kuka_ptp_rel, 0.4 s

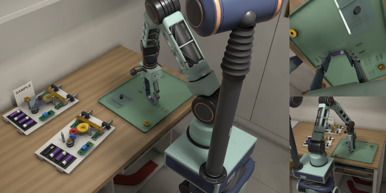R joints -1 36 -25 117 20 31 -112, 428 -164 39, -2 -7 -100, 97 -26 0, 60. Torso joints 366. Base. Camera -357 794 1068, 50 -58 -64, -75 -66 0

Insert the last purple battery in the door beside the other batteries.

PTP_REL {A1 0.33, A2 0.50, A3 0.37, A4 -0.06, A5 0.23, A6 -0.47, A7 -0.19}
